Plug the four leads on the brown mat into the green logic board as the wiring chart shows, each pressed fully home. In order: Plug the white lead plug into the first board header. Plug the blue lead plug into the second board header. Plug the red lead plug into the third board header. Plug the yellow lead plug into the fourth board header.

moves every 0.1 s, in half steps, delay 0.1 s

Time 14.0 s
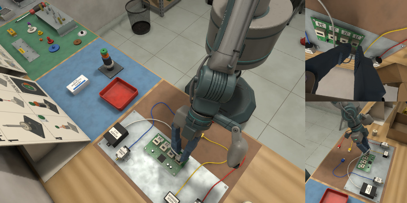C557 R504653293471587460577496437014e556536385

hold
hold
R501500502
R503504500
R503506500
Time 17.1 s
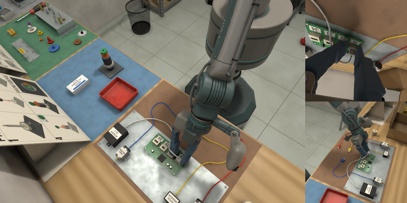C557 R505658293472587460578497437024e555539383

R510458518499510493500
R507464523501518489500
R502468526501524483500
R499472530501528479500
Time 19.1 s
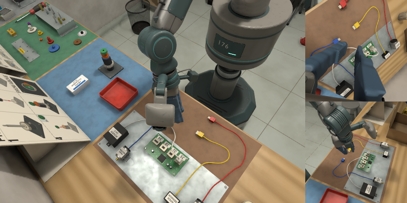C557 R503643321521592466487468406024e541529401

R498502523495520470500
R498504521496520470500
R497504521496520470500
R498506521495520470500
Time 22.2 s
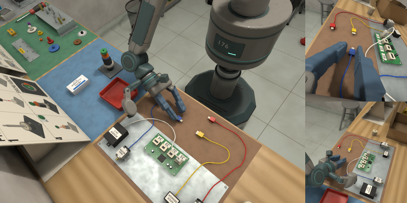C557 R504661330555548431423497436024e515553406

hold
hold
R503498500500500500476
hold
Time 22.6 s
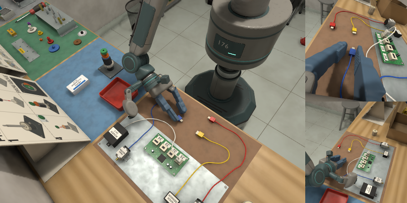C557 R504662330554548431423497436024e515554406

hold
hold
hold
hold
R503484500499498504500
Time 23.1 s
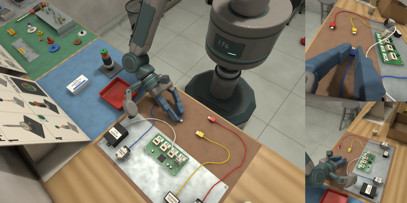C557 R504662330555548431423497436014e515554406

R501470499499496510500
R501460496499490518500
R500460492500484525500
R499464487503480530500
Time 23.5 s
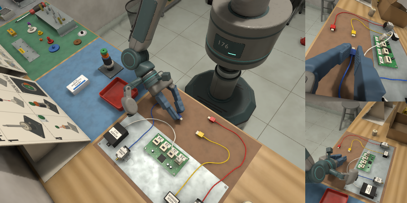C557 R504658330553551432425493435014e518549407

R501468486503478532500
R500470486502480533500
R498472485501480532500
R498476483501480531500
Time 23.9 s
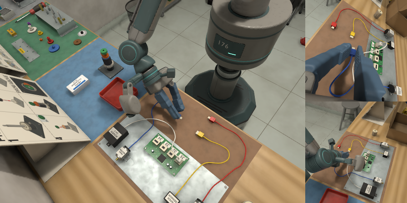C557 R504650327549565442441476423014e525541406

R496478482502478532500
R497478482502478532500
R498480482502480531500
R494482481501480533500
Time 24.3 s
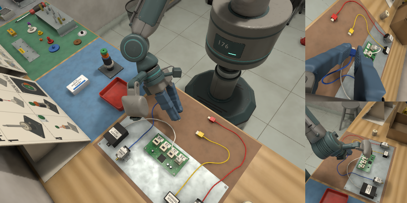C557 R503645323541576450461465415014e531536404

R495482481502478532500
R496484480502478530500
R495484479501478530500
R494486479500478532500
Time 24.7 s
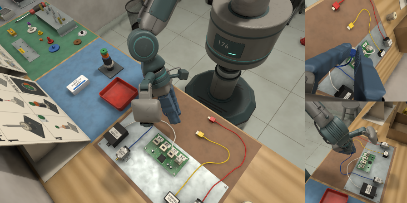C557 R501642318529586457485460410014e537532402

R493488478500480532500
R493488478501478532500
R492488478502478530500
R493488478500478530500
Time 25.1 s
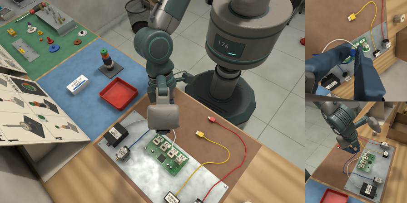C557 R499640313515591462510460409014e542530400

R492490477501478530500
R491492476500476530500
R489496475500476531500
R490496475501476529500
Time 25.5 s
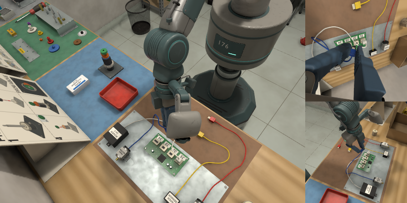C557 R497638308501593464534466413014e546530397

R489498476501476530500
R488500476500476530500
R487502475500474529500
R484508474501474528500
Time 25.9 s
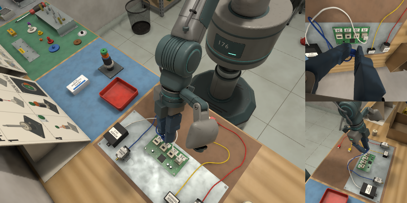C557 R495639302487592463556477421014e549531394

R482514475502476527500
R479522478501478526500
R477530481502480523500
R480546489502488513500
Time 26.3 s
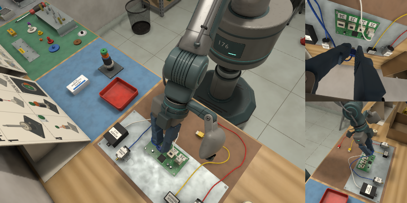C557 R491642296475589462574491433014e549535390

R489554497
R507546508
R527528513498500501500
R544512517
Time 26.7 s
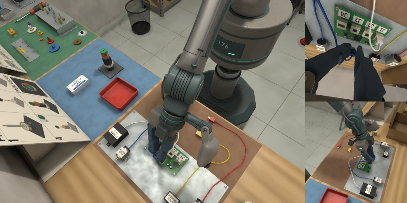C557 R488653295473588461577496437014e547541386

R551502520
R541498517
R528498511
R514500507
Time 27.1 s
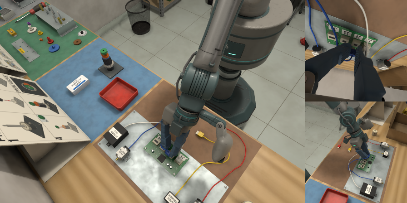C557 R498655298472587460577497437014e552537387

hold
hold
hold
hold
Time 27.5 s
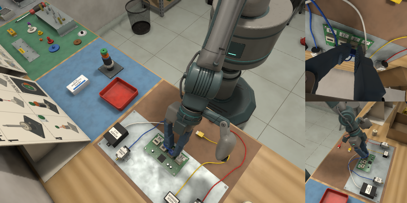C557 R499655299472588461577496437014e552536387

hold
R500496503
R498496504
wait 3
R501498502
R501502502
R501506502
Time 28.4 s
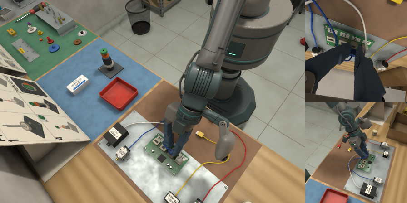C557 R499655299472588461577496437014e552536387

R501508502
R501508502
R501508502
R501512502
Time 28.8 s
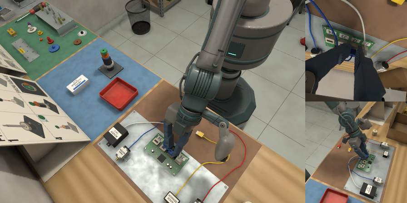C557 R499656299472588461577496437014e552537386

R501516502
R501518502
R501520502
R501522502
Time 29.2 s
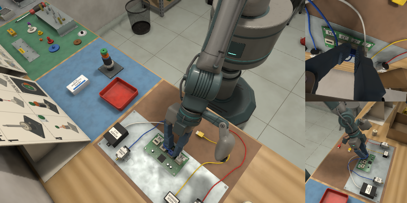C557 R499657299471587460577497437014e552538386

R501520502
R501498502502500499500
hold
hold
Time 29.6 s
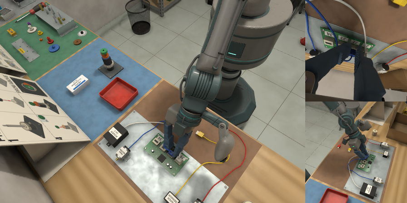C557 R499658299472587460577496437014e551538386

hold
hold
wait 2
R503498500500500500510
hold
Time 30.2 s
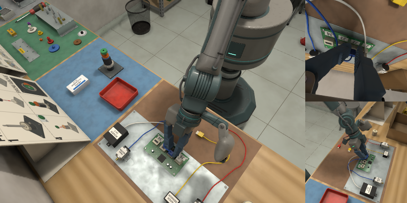C557 R499658299472587461577496437014e551538386

hold
hold
R501494504
R505480509
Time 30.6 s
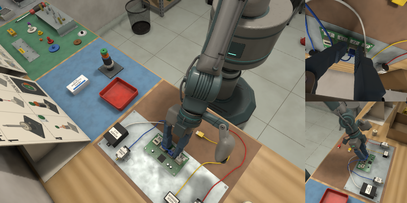C557 R499659298472588461577496437024e552538386

R510464512502498499500
R513460515507492502500
R514464517514486507500
R519470518520480510500
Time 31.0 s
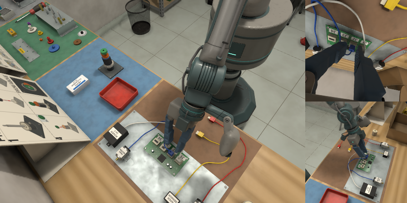C557 R501652301472589463580500440024e553534388

R523472518524476510500
R526478520524474509500
R526480521524476508500
R528482521525476509500
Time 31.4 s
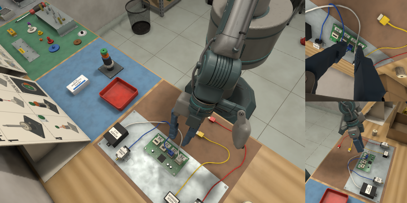C557 R506647305472592473589515457024e558530390

R528486521526476509500
R526488521527476508500
R526488520528476507500
R527490521527476507500
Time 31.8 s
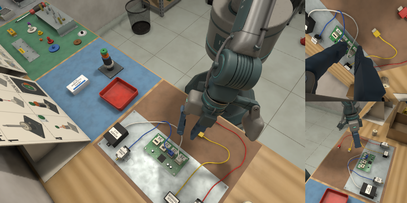C557 R512645309469594486594527478024e562528389

R527492520526476506500
R526492520526478508500
R527494521528478507500
R526496520528478506500
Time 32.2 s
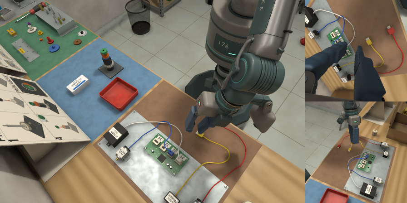C557 R518643312466594497594534499024e566528388

R524496519527478506500
R523498520530480505500
R524498520529480507500
R523498521529480508500
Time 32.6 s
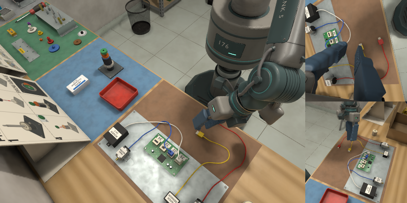C557 R523643316461591511591536522024e570530384

R523498520529480507500
R522502521530480506500
R522504520530480506500
R522502519531482505500
